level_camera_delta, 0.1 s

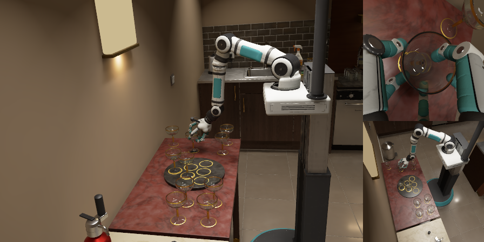R 19 846 1976, -59 76 27, 60 19 77, 77, tips 0 -53 146, 31 -10 142, 29 45 146, -20 27 142, -32 -10 142. Camera 954, -3 35 94, 100 8 0

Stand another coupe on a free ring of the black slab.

R498479483500492500485t500515498i500500501m492481496r501499501l501500501
